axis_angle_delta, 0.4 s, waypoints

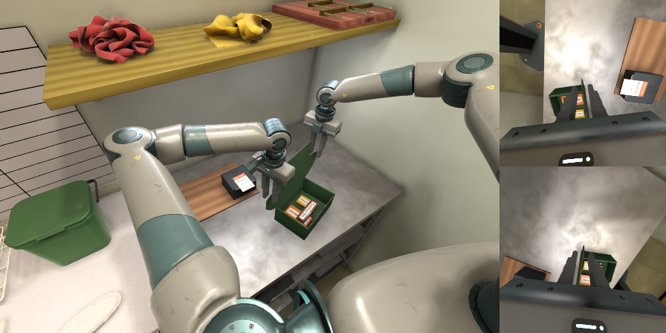R 704 -135 197, 0 0 -100, -77 -64 0, 26. L 509 99 197, 0 0 -100, 77 64 0, 26. Base. Camera 50 233 809, 71 -10 -70, -15 -99 -1

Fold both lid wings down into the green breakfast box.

right position: -0.1 0.0 -1.0; rotation: -0.03 0.07 -1.00 0.5; gripper: 0.0
left position: 0.0 0.0 -1.1; rotation: 0.06 -0.35 0.93 1.1; gripper: 0.0
base: 0.0 0.0 0.0
